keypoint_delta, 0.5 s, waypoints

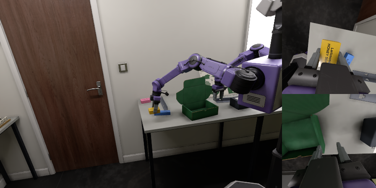R 582 576 1268, 0 100 0, 96 0 26, 50. L 49 584 1189, -21 98 -3, -12 1 99, 55. Base. Camera 695, -3 35 94, 100 10 0

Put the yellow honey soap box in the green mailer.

R500500499499500502499500502 L587435477540502511480502525 B500500500
